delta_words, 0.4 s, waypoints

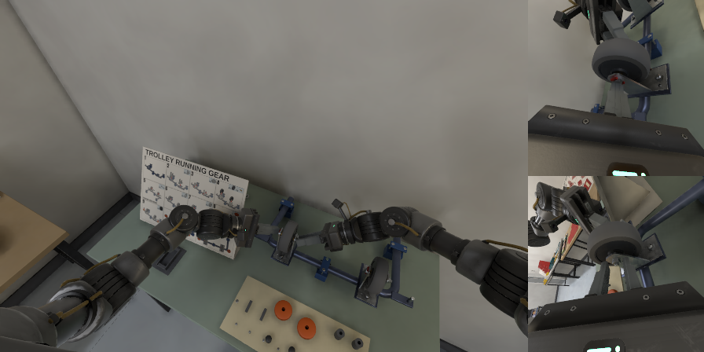R 117 676 364, -89 45 5, 35 61 71, 24. L 35 681 404, 92 37 14, -26 82 -51, 0. Base. Camera 817, 0 73 69, 100 0 0

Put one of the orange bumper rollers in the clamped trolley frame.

R right 24 up 43 near 21 tipaway 9 ccw 7 tipright 14 L right 1 near 1 tipaway 0 B500500500
